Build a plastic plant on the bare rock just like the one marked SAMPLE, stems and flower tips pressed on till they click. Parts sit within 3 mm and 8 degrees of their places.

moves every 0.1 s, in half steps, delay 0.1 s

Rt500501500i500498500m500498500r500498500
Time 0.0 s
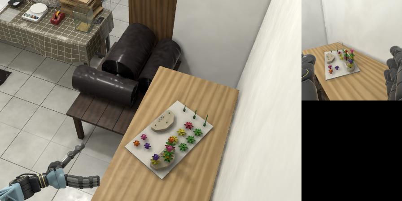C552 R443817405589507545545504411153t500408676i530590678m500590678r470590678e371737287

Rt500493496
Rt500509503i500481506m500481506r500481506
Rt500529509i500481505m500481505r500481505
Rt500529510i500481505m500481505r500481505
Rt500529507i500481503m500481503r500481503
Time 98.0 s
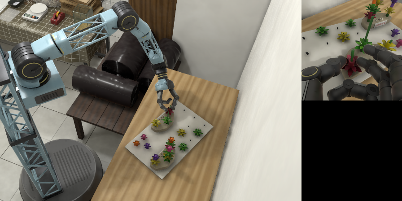C552 R542882535524555420405498470021t500477676i530532678m500520679r470475619e475743568

Rt500505500
Rt500503499
Rt500501498
Rt500497498
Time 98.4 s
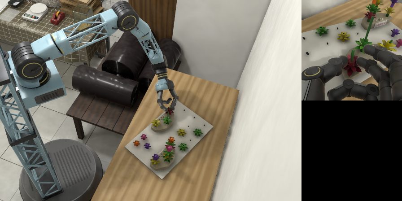C552 R542882535524555420405498470017t500480677i530532678m500520679r470475619e475743568

Rt500495499
Rt500501500m500495500
Rt500506501
Rt500504502m500495500
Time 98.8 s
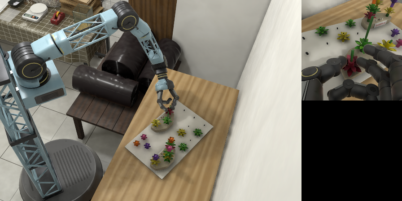C552 R542882535524555420405498470019t500478675i530532678m500519679r470475619e475743568

Rt500504502m500496499
Rt500505502m500496499
Rt500507500m500495498
Rt500510498
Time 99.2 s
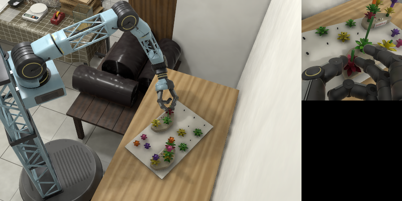C552 R542882535524555420405498470012t500480678i530532678m500515679r470475619e475743568

Rt500509496
Rt500506497
Rt500503497
hold
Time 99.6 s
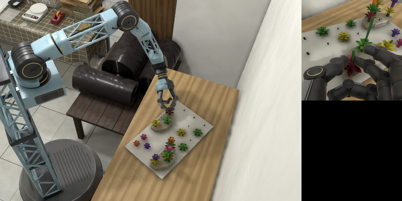C552 R542882535524555420405498470011t500481678i530532678m500516679r470475619e475743568

hold
hold
R496500500500490500500
R496500500500480500500
R496500500500484500500
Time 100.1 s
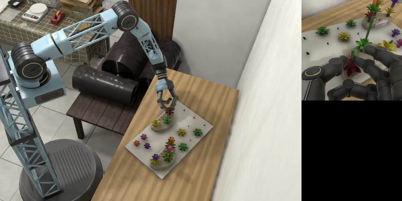C552 R542882535525555420405498469012t500480677i530532678m500515678r470475619e474742568

hold
hold
Rt500493500m500505500
Rt500495499m500504500
